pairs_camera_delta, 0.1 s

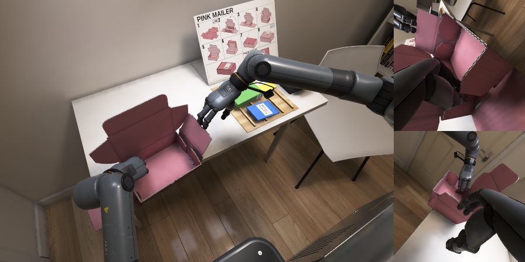R 63 -39 745, -17 58 80, -85 33 -42, 68, tips 17 10 124, 28 95 124, 6 94 126, -13 40 67. L -211 138 737, -32 14 94, -81 47 -35, 0, tips 19 -38 124, 24 -55 126, 6 -49 122, -13 -48 119. Base. Camera 1501, 0 -59 -81

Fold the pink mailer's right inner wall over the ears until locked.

R: position x=+2 y=-1 z=+4 rotation rx=-0.8 ry=-0.8 rz=+0.7 grip=+3 thumb thumb_x=+0 thumb_y=+0 thumb_z=+0 index index_x=+1 index_y=+6 index_z=-1 middle middle_x=+0 middle_y=-2 middle_z=+0 ring ring_x=+0 ring_y=+0 ring_z=+0 | L: position x=+6 y=+2 z=+7 rotation rx=-0.3 ry=+1.4 rz=+0.4 thumb thumb_x=+3 thumb_y=-34 thumb_z=-17 index index_x=-2 index_y=+23 index_z=-10 middle middle_x=+0 middle_y=+1 middle_z=-1 ring ring_x=+0 ring_y=+0 ring_z=+0 | base forward=+0 left=+0 turn_left=+0.0
